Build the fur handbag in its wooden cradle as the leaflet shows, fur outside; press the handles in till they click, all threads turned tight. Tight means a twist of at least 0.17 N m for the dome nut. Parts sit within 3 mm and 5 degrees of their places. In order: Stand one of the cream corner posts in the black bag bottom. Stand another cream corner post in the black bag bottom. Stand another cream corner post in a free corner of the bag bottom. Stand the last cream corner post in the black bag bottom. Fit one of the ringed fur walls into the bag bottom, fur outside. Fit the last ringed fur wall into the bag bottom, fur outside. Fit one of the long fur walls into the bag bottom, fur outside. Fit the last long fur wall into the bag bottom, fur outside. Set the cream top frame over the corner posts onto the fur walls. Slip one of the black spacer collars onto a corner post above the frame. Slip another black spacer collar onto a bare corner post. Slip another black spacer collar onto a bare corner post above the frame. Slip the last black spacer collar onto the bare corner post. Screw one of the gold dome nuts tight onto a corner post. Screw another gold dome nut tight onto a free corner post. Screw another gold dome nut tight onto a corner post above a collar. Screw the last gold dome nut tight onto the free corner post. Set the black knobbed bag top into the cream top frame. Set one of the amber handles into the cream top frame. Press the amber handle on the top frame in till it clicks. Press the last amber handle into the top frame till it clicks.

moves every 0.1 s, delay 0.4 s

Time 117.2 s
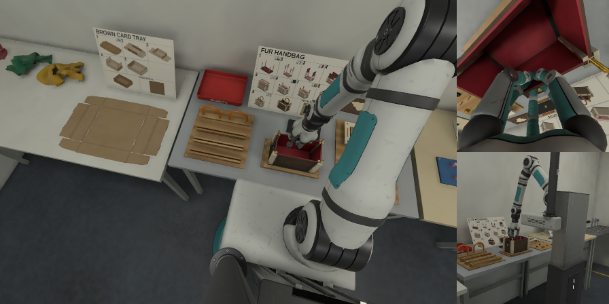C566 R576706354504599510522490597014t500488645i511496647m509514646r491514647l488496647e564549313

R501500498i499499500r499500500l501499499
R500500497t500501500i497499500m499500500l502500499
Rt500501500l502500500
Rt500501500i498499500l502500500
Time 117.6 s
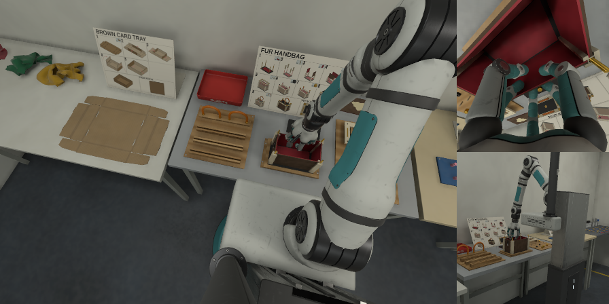C566 R576706354504599510522490597034t500474646i527495647m515519647r486520647l473494647e564549313

R501499499t500501500l502499500
hold
R501497499i499500500
R500492499l501500500
R500486499l501500500
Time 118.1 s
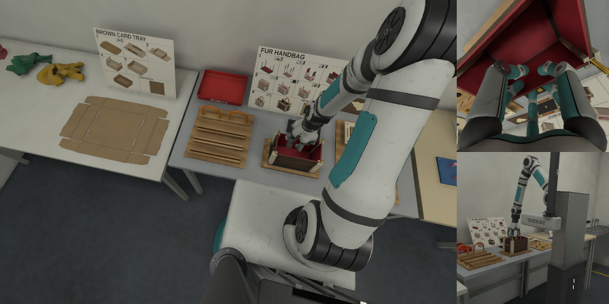C566 R576706354504599510522490597033t500475646i525493647m514520647r485520647l475494647e564549313

R501478499
R500474497500501500500t500498501i502499500m502502500r499502500l498499500
R496476494499504501500t500494501i505498500m504505500r497505500l494498500
R490479489497508502500t500491500i508497500m506507500r495508500l491497500
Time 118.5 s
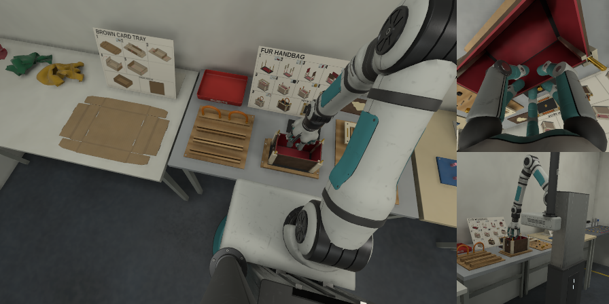C566 R576704354504599510522490597033t500475646i524493647m514520647r485520647l477493647e564548312

R485477484495513503500t500489500i510496500m507509500r493509500l489496500
R483476481494516503500t500489500i511496500m507509500r493510500l489496500
R486483484495513502500t500489500i512496500m507510500r493510500l489496500
R491491490497508502500t500489500i512496500m507510500r493510500l489496500
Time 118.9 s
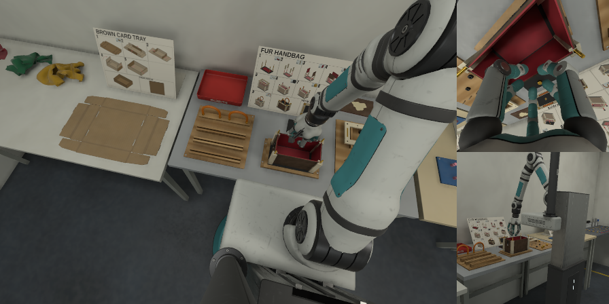C566 R574694352503600508526491596040t500472647i526492647m516523647r484522647l474492647e562541304

R496497495t500489500i512496500m507510500r493510500l488496500
Rt500489500i511496500m507510500r493510500l488496500
R501499499500500500500t500489500i511496500m507510500r493510500l488496500
Rt500489500i511496500m507510500r493510500l489496500
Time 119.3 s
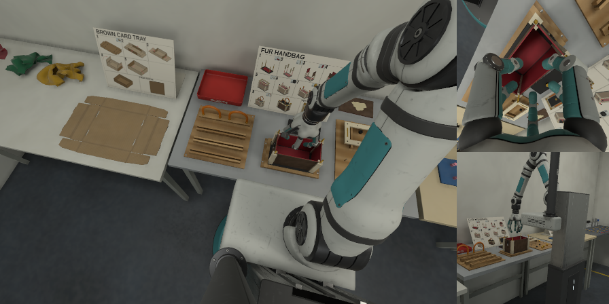C566 R568686346501600501545499590067t500458647i539488647m524533647r476533647l461487647e558535296

Rt500489500i512496500m507510500r493509500l489497500
Rt500489500i511497499m507509500r493509500l489497500
Rt500491500i512496499m506508500r494508500l489497500
Rt500488501i520494498m507510501r493510501l478493498
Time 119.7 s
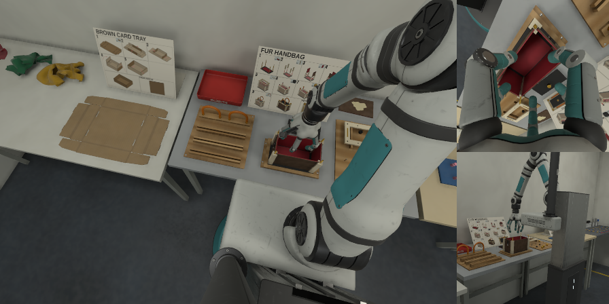C566 R567686345500600500546500589095t500444647i552483647m533545647r468545647l447483647e557535294

Rt500483501i534489493m510514501r490514501l470490495
Rt500480499i536488489m510514499r489515499l460487485
Rt500488499i531490485m508511499r492511499l473491488
Rt500493499i519494487l483494489
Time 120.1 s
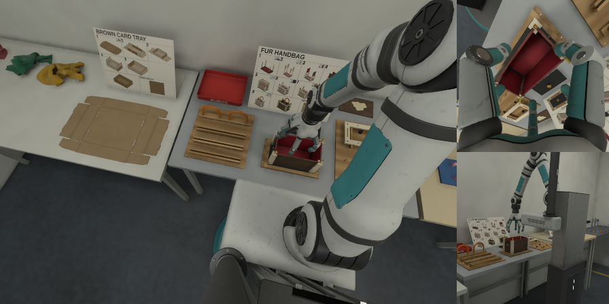C566 R567686345500600500546500589121t500432647i566479647m540555647r460555647l434479647e557535295

Ri509497493l492497493
Rt500499500i505498496l494498495
Rt500502500m499499500
R501499498500501500500t500505500m497496500r502497500
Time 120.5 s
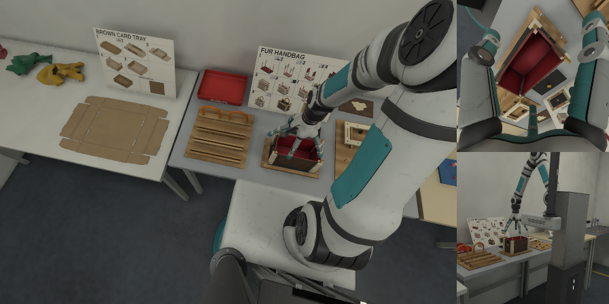C566 R567686345500600500546500589158t500411647i606466635m552572647r448572647l395466635e557535295

R502498498500503500500t500508500m496494500r504494500
R503497497500506500500t500510500m495492500r506492500
R505496496500510500500t500510499m494492499r506491499
R507497494500514500500t500508499m494492499r506492499
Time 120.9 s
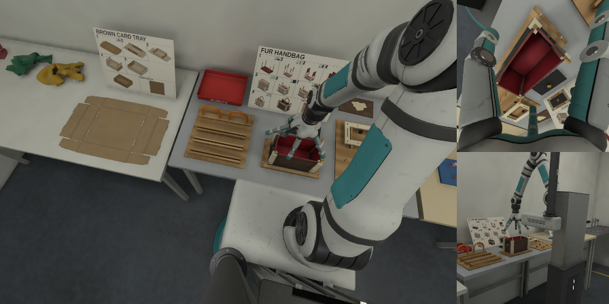C566 R567686345500600500546500589158t500411647i613463629m552572647r447573647l388463629e557535294

R508498493500518500500t500506500m494492500r506492500
R510499492500521500500t500505500m494492500r506492500
R511500492500523500500t500506500m494491500r507491500
R511501491500525500500t500507500m493491500r507490500
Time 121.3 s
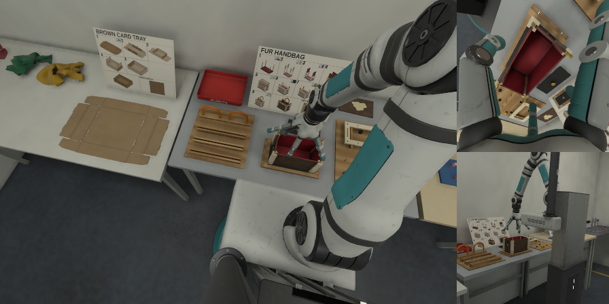C566 R568685344500600500556500583138t500423647i613463629m545562647r455562647l388463629e557534293

R512501491500526500500t500508500m493491500r507490500
R512500491501526500500t500508500m493491500r507491500
R512500491501526500500t500508500m493491500r507491500
R512501491500526500500t500508500m493490500r507491500
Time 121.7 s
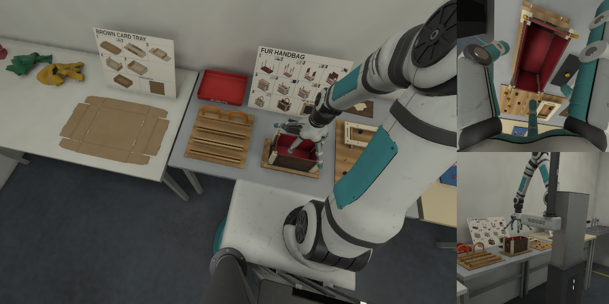C566 R572685341500600500580500560117t500431647i613463629m538552647r462552647l388463629e559534292

R512502491500526500500t500508500m493490496r507490496
R511503491500526500500t500509500m493490492r507490492
R511502491500526500500t500510500m493491490r506491490
R512502491500526500500t500510499m494492490r506492490
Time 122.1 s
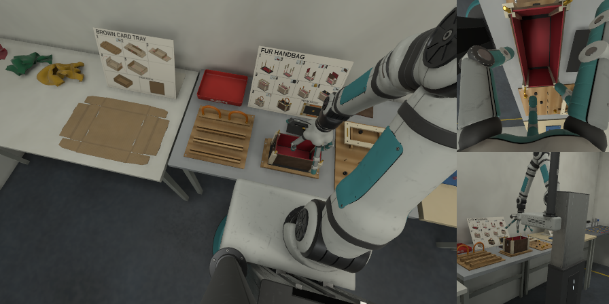C566 R577685338500600500597500523092t500440647i613463629m530542647r470542647l388463629e561533291

R512502491500526500500t500511495m494492493r506492493
R512503491500526500500t500511491m498497496r503496496
R511503491500526500500t500511488m498497498r502497498
R511503491500526500500t500510491m498497500r502498500
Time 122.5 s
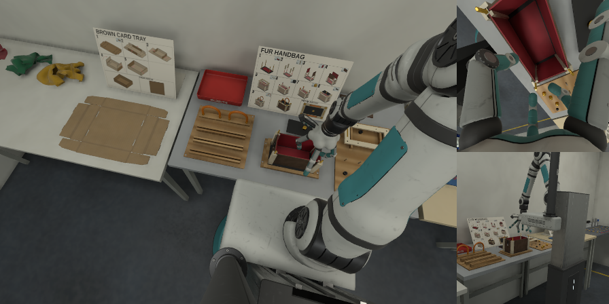C566 R582687334500600500599500483064t500452647i613463629m521529638r479529638l388463629e564534290

R511504491500526499500t500508496m499499499r501499499
R511504491500525499500t500504501i498501502m496494497r504494497l503501502
R510504492500523500500t500496502i500501500m500499500r500499500l499500500
R509504493500520500500t500498499
